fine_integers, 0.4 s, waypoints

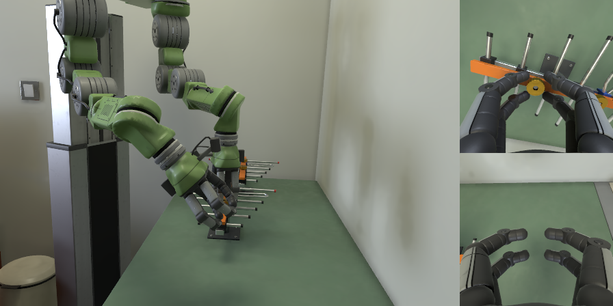R 607 -335 176, 63 29 -71, 42 -91 0, 22, tips 19 -19 131, 18 19 131, -18 19 131, -18 -19 131. L 478 -108 122, 0 0 -100, -64 77 0, 21, tips 18 18 147, 18 -19 147, -18 -18 147, -18 18 147. Base. Camera 907 -942 444, -44 88 -20, 89 45 4
60683,-33543,17639,-27018,-5951,-11012,2218,1855,-1908,13066,1842,1910,13088,-1842,1910,13066,-1842,-1908,13081,47769,-10793,12176,10602,-29558,-71,2071,1844,1817,14671,1842,-1855,14665,-1842,-1812,14655,-1842,1816,14675,0,0,0

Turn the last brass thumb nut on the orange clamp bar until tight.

60696,-33506,17640,-27031,-5979,-10998,2254,1854,-1964,13061,1842,1901,13095,-1842,1942,13053,-1842,-1899,13088,47766,-10826,12198,22460,-22040,-112,1637,1844,1517,14671,1842,-1555,14665,-1842,-1512,14654,-1842,1516,14675,5,24,-1
